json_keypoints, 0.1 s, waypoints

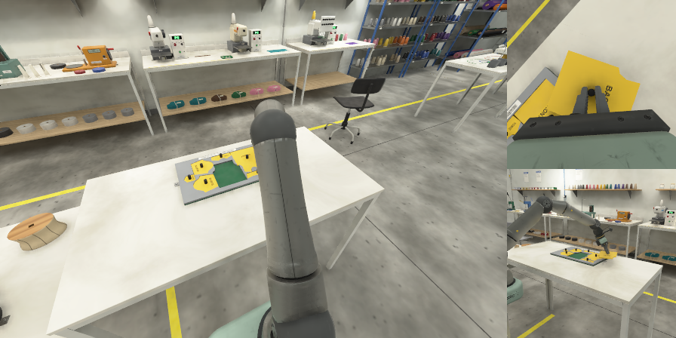R 692 -300 82, 32 -31 -89, -70 -72 0, 13. Base. Camera 9 115 631, 68 -31 -66, -41 -91 0
{"arm": {"points": [652.8, -262.6, 189.5, 703.1, -288.0, 82.3, 680.0, -311.7, 82.2]}, "base": [0.0, 0.0, 0.000]}

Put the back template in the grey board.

{"arm": {"points": [636.9, -246.8, 190.2, 690.2, -256.5, 82.7, 683.0, -275.1, 82.6]}, "base": [0.0, -0.2, 0.000]}
